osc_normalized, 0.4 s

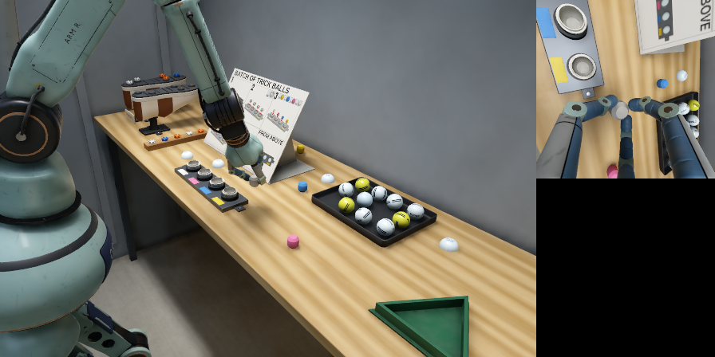R 453 91 103, 39 33 -86, 89 -39 25, 22, tips 0 -22 147, 11 7 144, -18 12 147. Base. Camera 147 -823 585, 31 83 -46, 94 -35 0

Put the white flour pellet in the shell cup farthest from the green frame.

[-0.262, 0.539, 0.014, 0.002, -0.001, 0.318, 0.90, 0.000, 0.000, 0.000, 0.000, 0.000, 0.000, 0.000, 0.000, 0.000, 0.000, 0.000, 0.000]
